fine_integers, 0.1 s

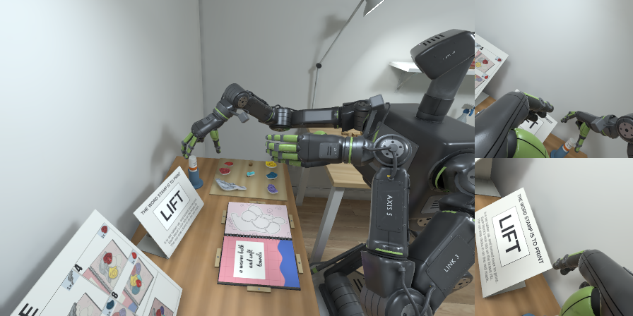R 642 -179 1039, 12 -6 -99, 94 34 9, 96, tips 15 -12 123, 24 105 124, 6 106 125, -10 40 67, -21 39 60. L 416 15 1186, 33 -90 -29, -94 -32 -8, 96, tips 15 12 123, 21 -106 124, 4 -106 125, -13 -107 122, -28 -104 102. Base. Camera 623 543 1454, -12 -85 -52, -99 12 3
64185,-17912,103891,17379,24551,222,9600,1506,-1227,12299,2393,10538,12435,607,10632,12533,-1012,3958,6671,-2132,3861,6029,41602,1472,118557,16742,-12755,13189,9600,1500,1197,12309,2112,-10563,12425,397,-10616,12531,-1257,-10692,12153,-2816,-10435,10223,0,0,0

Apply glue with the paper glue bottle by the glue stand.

65260,-18727,104093,16339,23795,-1349,9600,1492,-1200,12307,2312,10564,12424,611,10632,12533,-1017,3971,6661,-2075,3855,6039,41600,1480,118543,16740,-12764,13191,9600,1500,1195,12310,2112,-10562,12425,397,-10616,12531,-1257,-10692,12153,-2816,-10435,10223,4,-5,0
